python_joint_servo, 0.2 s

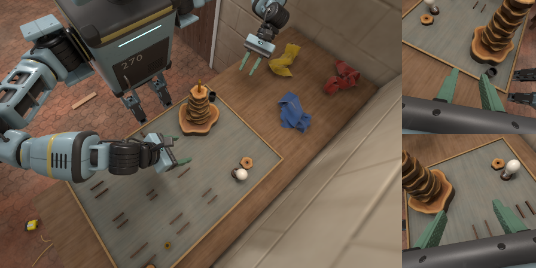R joints 124 49 -108 100 -50 47 -46, 517 -125 197, 12 70 -70, 99 -16 0, 79. L joints 122 83 -99 117 -54 61 -48, 418 290 203, 19 -68 -71, -96 -27 0, 36. Torso joints 475. Base. Camera 706 -228 794, -29 29 -91, 64 76 4
right.servo_j([2.159, 0.847, -1.878, 1.746, -0.866, 0.816, -0.795])
right.gripper.move(0.079)
left.servo_j([2.125, 1.446, -1.732, 2.040, -0.951, 1.057, -0.834])
left.gripper.move(0.036)
torso.move(0.475)
base.move(0.000, 0.000, 0.000)

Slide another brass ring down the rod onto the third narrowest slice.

right.servo_j([2.155, 0.894, -1.930, 1.705, -0.910, 0.752, -0.754])
left.servo_j([2.126, 1.445, -1.731, 2.040, -0.951, 1.058, -0.832])
